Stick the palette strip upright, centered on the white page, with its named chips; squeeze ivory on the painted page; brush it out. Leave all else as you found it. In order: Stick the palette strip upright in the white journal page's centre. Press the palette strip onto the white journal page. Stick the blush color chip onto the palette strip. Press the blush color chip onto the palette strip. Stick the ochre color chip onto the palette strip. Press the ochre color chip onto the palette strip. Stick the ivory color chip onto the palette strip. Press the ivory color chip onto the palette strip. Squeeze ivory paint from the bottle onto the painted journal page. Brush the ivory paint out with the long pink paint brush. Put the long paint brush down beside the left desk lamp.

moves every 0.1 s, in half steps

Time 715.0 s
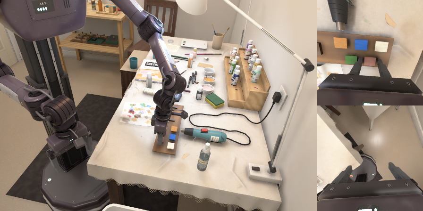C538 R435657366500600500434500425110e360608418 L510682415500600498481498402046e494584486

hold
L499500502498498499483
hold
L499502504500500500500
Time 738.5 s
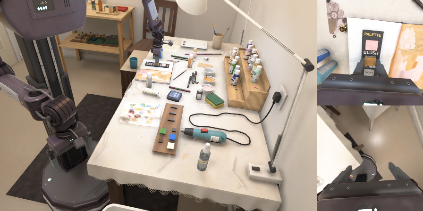C538 R435657366500600500434500425110e360608418 L505683598500600500486501401033e482554555

L501514502
hold
hold
L501504502
L501502504
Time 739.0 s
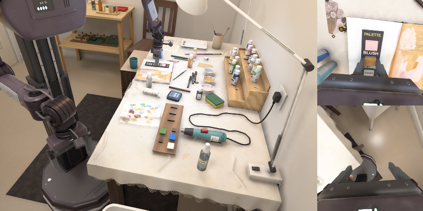C538 R435657366500600500434500425110e360608418 L505683597500600501486501401033e482555555

hold
L499506504
L501508502
L503506503
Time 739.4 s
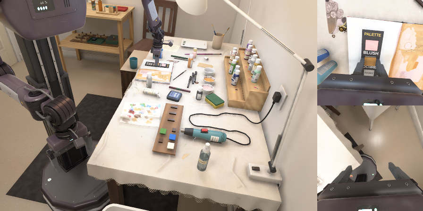C538 R435657366500600500434500425110e360608418 L505683598500600501486501401033e482555555

hold
L503506503
L501506502
L501506504
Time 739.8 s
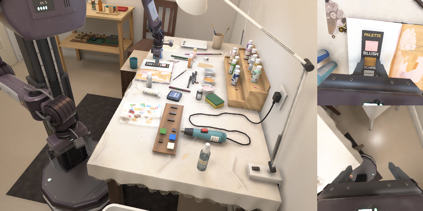C538 R435657366500600500434500425110e360608418 L505683598500600500486501401033e482555555

hold
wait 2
L499504504500500500511
hold
L501504504
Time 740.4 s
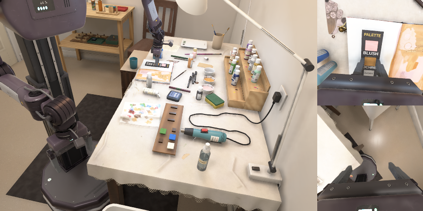C538 R435657366500600500434500425110e360608418 L505683598500600501486501401033e482555555

hold
hold
hold
L499504502
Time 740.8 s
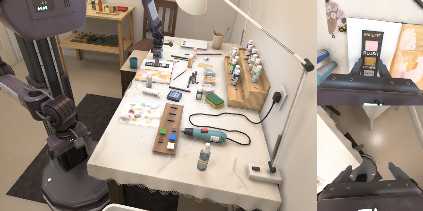C538 R435657366500600500434500425110e360608418 L505683598500600501486501401044e482555555

L499496496
L498488487
L496492478
L494502471
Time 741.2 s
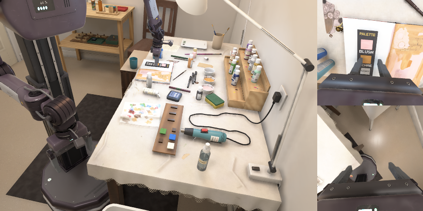C538 R435657366500600500434500425110e360608418 L504681593500600501486501401044e484550555

L496510480
L498516493
L500520500
L501518502
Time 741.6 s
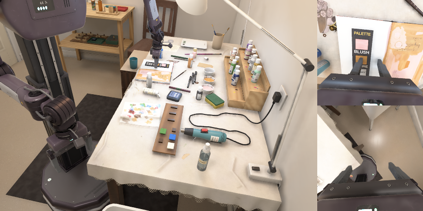C538 R435657366500600500434500425110e360608418 L504683591500600501486501401044e484550555

L501514502
hold
hold
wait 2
L501508502
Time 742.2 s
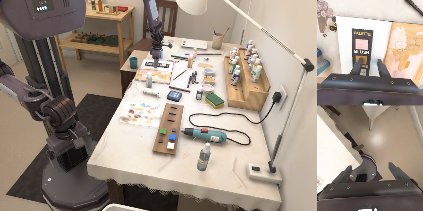C538 R435657366500600500434500425110e360608418 L504683591500600502486502401044e484550555

L500500500
L502488492
L502476480
L505472449
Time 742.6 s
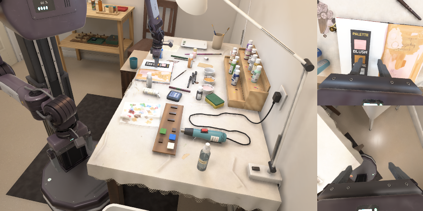C538 R435657366500600500434500425110e360608418 L504680588500600501486501401044e486545555

L507474421
L509482407
L509488402498500501500
L509492400
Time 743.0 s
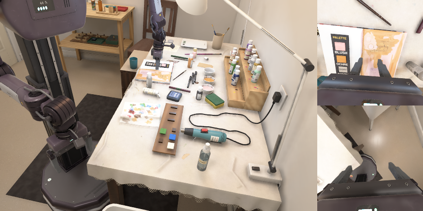C538 R435657366500600500434500425110e360608418 L506675568500600500486500401044e489534553

L509496400
L508498398500502500500
L510498397
L510498398
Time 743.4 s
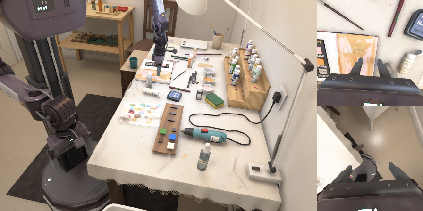C538 R435657366500600500434500425110e360608418 L508673545500600500485500401044e489531553

L510500398498500501500
L510502398
L508502398498502499500
L508502398
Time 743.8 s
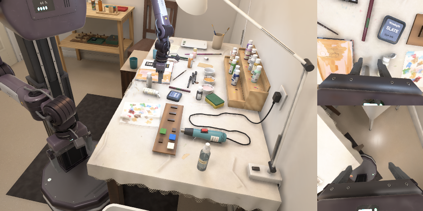C538 R435657366500600500434500425110e360608418 L510673522500600499484499401044e490536552

L510502398
L510502398
L510504398499500502500
L510504398e517572459
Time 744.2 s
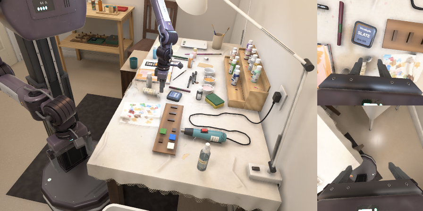C538 R435657366500600500434500425110e360608418 L512673499500600499484499401044e491549548

L508502398500502500500
L510502398
L507504400
L510504398498500499500
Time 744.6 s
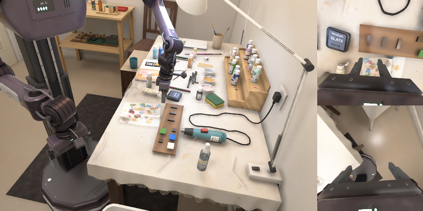C538 R435657366500600500434500425110e360608418 L514673476500600499483499401044e495563538

L510504398
L507504400
L508502398500502500500
L508504398
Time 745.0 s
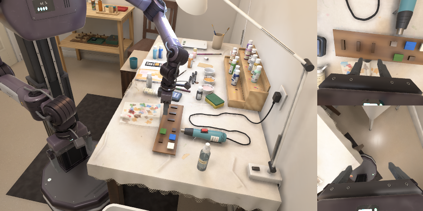C538 R435657366500600500434500425110e360608418 L516673452500600499482499402044e497574521

L508504398
L509506400498500499500
L509506400
L509506400498502499500
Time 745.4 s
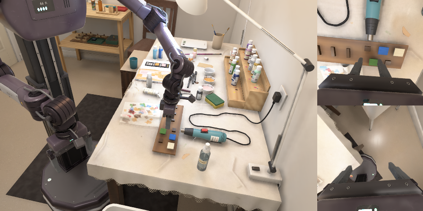C538 R435657366500600500434500425110e360608418 L519674429499600498482498402044e498579499

L509508402
L506510416
L504512432
L502514459
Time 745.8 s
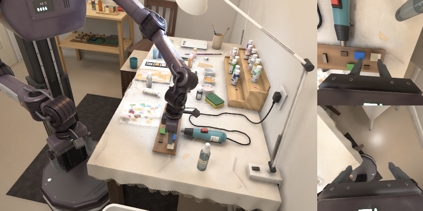C538 R435657366500600500434500425110e360608418 L520676409499600498481498402044e495579478

L501516484
L501512498
hold
hold
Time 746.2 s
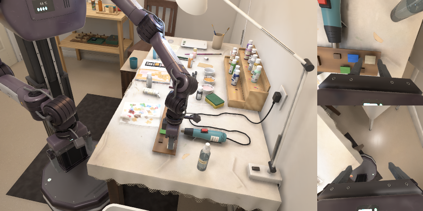C538 R435657366500600500434500425110e360608418 L521678406500600498481498402044e494579473

hold
L496506505
L496512505
L496516505
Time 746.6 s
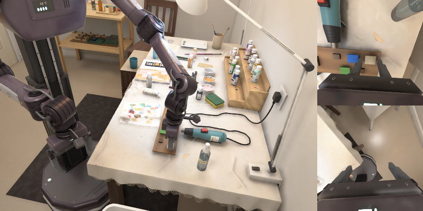C538 R435657366500600500434500425110e360608418 L521680407500600498481498402044e493579473

L496512505
L496506505
hold
L496500505
L496500505500500500484
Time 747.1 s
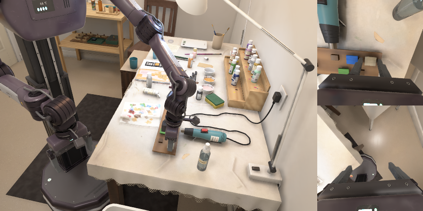C538 R435657366500600500434500425110e360608418 L520682407500600498481498402044e493579472

hold
hold
hold
hold
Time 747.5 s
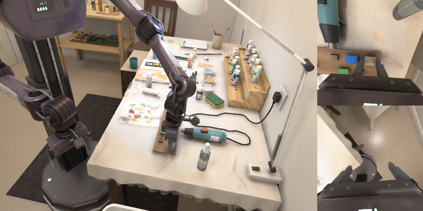C538 R435657366500600500434500425110e360608418 L520682407500600498481498402033e492579472

hold
L499496504
L498482506
L497462510
L495444532
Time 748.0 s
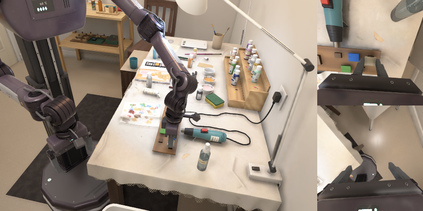C538 R435657366500600501434500425110e360608418 L520676408500600498481498402033e494579475

L491434558
L488440582
L486452596
L486466602
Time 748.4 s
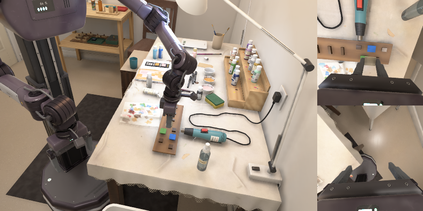C538 R435657366500600500434500425110e360608418 L518663425500600498481498402033e500577496

L485474604e516470580
L484482608e511464581
L484486608501498502500e501468580
L484490610
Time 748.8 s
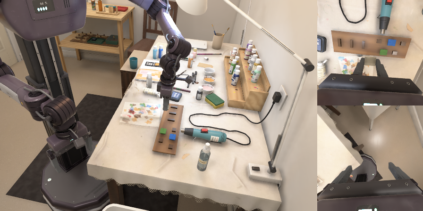C538 R435657366500600501434500425110e360608418 L514659448499600498482498402033e501570518

L484492608
L484494608
L484496608500498500500
L484498608
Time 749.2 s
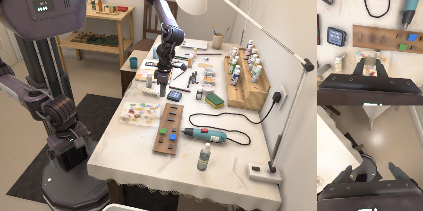C538 R435657366500600500434500425110e360608418 L511657472500600499483499402033e497558538

L486500609
L485500611500500500500
L484502608
L484502608
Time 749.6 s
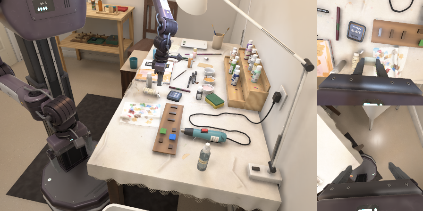C538 R435657366500600500434500425110e360608418 L507657495500600499483499402033e492540550

L484502608
L486502609500498500500
L486504609
L484504610
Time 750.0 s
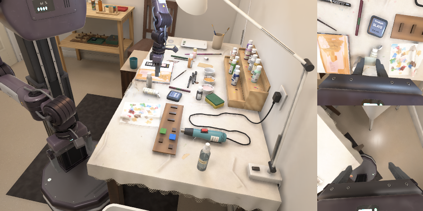C538 R435657366500600500434500425110e360608418 L504657519500600499484499401033e488523553

L484504608
L484506608
L486508609500498500500
L484510608
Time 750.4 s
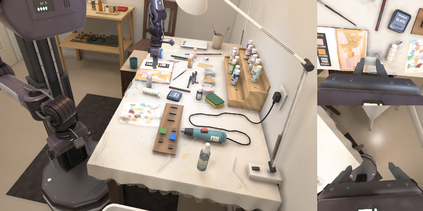C538 R435657366500600500434500425110e360608418 L501657542500600499484499401033e486515553

L484510608
L484512608
L487514607502498499500
L485518606
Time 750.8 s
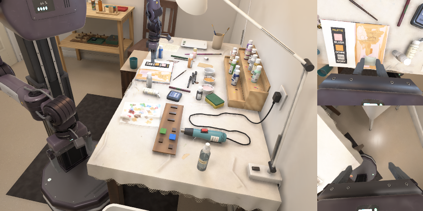C538 R435657366500600500434500425110e360608418 L498659565500600500485500401033e487516553

L484522608
L485528606
L485534604
L487546598
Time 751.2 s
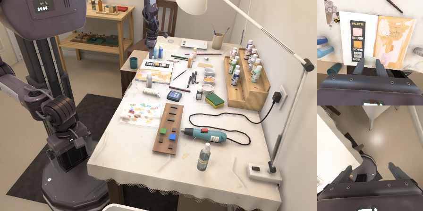C538 R435657366500600500434500425110e360608418 L494665588500600500485500401033e488528554

L489556591
L493564565
L497566539
L500554521502498499500
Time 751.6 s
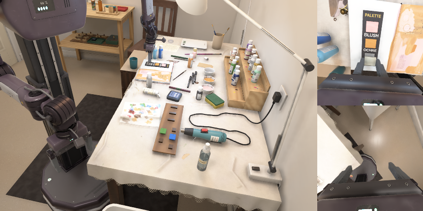C538 R435657366500600500434500425110e360608418 L492679599499600500485500401033e485548555

L502538509
L503520505
hold
hold
hold
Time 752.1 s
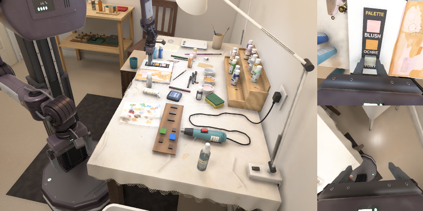C538 R435657366500600500434500425110e360608418 L493681599500600501486501401033e483553555

L501510504
L503514505
L503516505
L501514504
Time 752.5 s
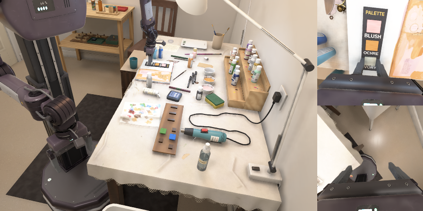C538 R435657366500600500434500425110e360608418 L493683599500600501486501401033e483555554

hold
hold
L501506504
L501504504500502500511
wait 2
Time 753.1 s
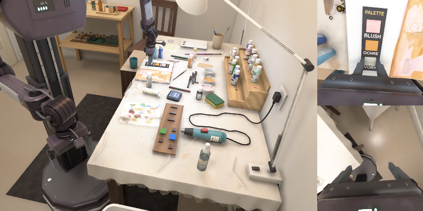C538 R435657366500600500434500425110e360608418 L493683599500600501485501401033e483555554

hold
hold
hold
L501504504
L499496498
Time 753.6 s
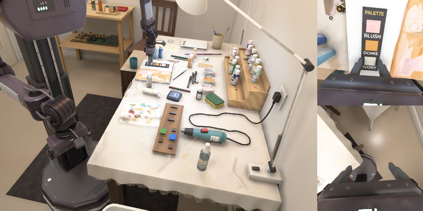C538 R435657366500600500434500425110e360608418 L493683599500600501485501401044e483555554

L497488489
L496492478
L496502472
L498512479
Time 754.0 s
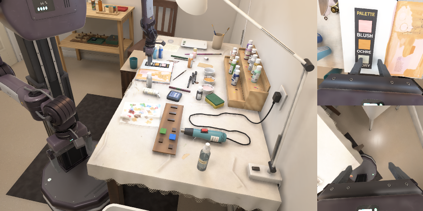C538 R435657366500600500434500425110e360608418 L492681594500600501485501401044e485549554

L498516493
L500520500
L499518504
L499514504
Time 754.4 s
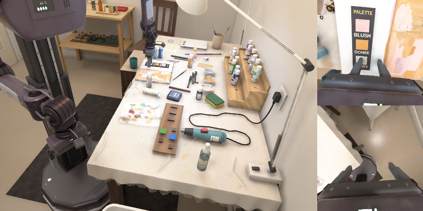C538 R435657366500600500434500425110e360608418 L492683593500600501485501401044e485550554

hold
hold
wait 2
L499508502
L499498502
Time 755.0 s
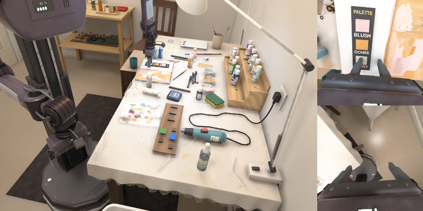C538 R435657366500600500434500425110e360608418 L492683593500600502485502401044e485550554

L499480502
L499458502498500499500
L501430498
L501412490499500498500
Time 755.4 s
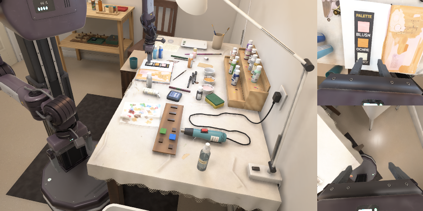C538 R435657366500600500434500425110e360608418 L492673592500600501485501401044e487539555

L501416469497502491500
L500434444494502484500
L502466417494504477500e491428495
L503492399494506471500
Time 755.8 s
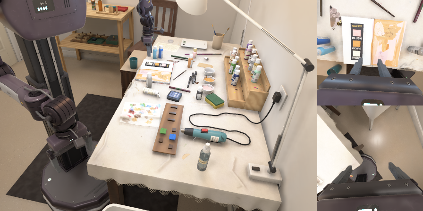C538 R435657366500600500434500425110e360608418 L492658580512599498483501401044e487521554

L501502392495504469500
L501502394494504471500
L502504390492506470500
L499502391492506470500
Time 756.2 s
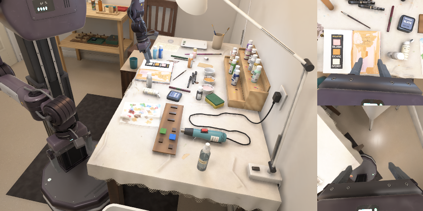C538 R435657366500600500434500425110e360608418 L493658555534594493479501402044e486521554

L499500393492504470500
L501500392490506470500
L502502390490506470500
L499504393492504470500
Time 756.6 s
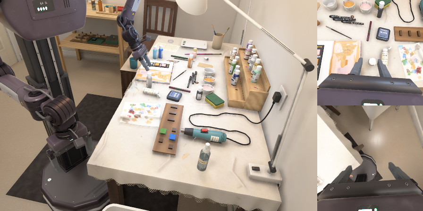C538 R435657366500600500434500425110e360608418 L493657530554583486475500403044e487534555

L498522403494504473500
L500546418492504477500
L500564450494502484500
L499572481
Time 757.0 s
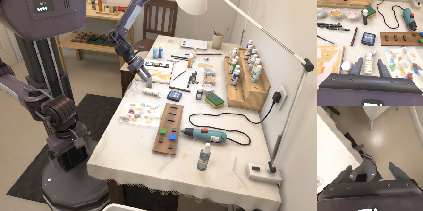C538 R435657366500600500434500425110e360608418 L493665512567572482473500404044e485558551

L500560500
L499540504
L499520502
L499508502
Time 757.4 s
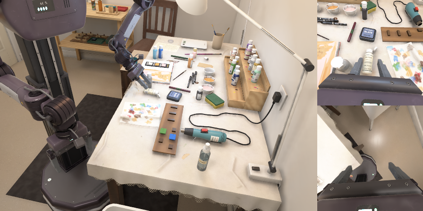C538 R435657366500600500434500425110e360608418 L493674512567572481473500404044e483565549

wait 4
L499502502
hold
L499502502
hold
hold
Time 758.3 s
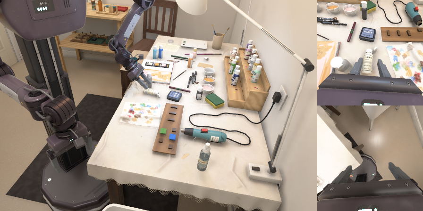C538 R435657366500600500434500425110e360608418 L493674512567572482473500404044e483565549

L500518506500504500500e505506491
L501532511500506500500
L502540509500506500500
L500540508
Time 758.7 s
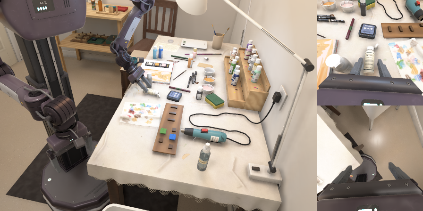C538 R435657366500600500434500425110e360608418 L493680513566572479469501405044e483568547

L498536506
L499530504
L501518502
hold
